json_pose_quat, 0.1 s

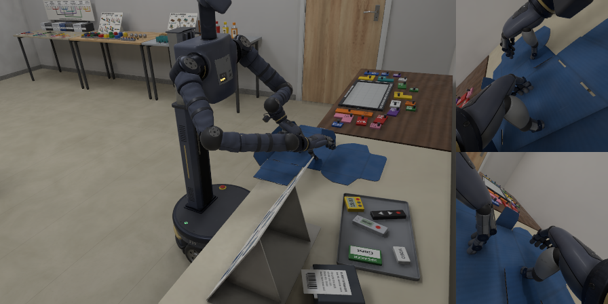R 602 -7 786, 26 46 -85, 41 74 53, 58, tips 16 11 124, 21 84 125, 4 85 125, -12 85 122, -28 87 109. L 449 21 756, 1 -1 -100, -100 -1 -1, 75, tips 14 -1 124, 21 -91 126, 4 -91 125, -13 -92 121, -28 -93 108. Base. Camera 987 -1339 1543, -48 73 -48, 85 52 -6
{"right": {"position": [0.602, -0.007, 0.786], "rotation": [0.069, 0.241, 0.931, 0.266], "gripper": 0.058, "thumb": [0.016, 0.011, 0.124], "index": [0.021, 0.084, 0.125], "middle": [0.004, 0.085, 0.125], "ring": [-0.012, 0.085, 0.122], "little": [-0.028, 0.087, 0.109]}, "left": {"position": [0.449, 0.021, 0.756], "rotation": [0.002, -0.712, 0.702, -0.007], "gripper": 0.075, "thumb": [0.014, -0.001, 0.124], "index": [0.021, -0.091, 0.126], "middle": [0.004, -0.091, 0.125], "ring": [-0.013, -0.092, 0.121], "little": [-0.028, -0.093, 0.108]}, "base": [0.000, 0.000, 0.000]}

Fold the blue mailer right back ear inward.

{"right": {"position": [0.603, -0.007, 0.784], "gripper": 0.060, "thumb": [0.016, 0.009, 0.124], "ring": [-0.012, 0.085, 0.121]}, "left": {"position": [0.448, 0.023, 0.748], "rotation": [0.007, -0.713, 0.701, -0.007], "thumb": [0.016, -0.002, 0.124], "middle": [0.004, -0.092, 0.125], "little": [-0.028, -0.094, 0.107]}}
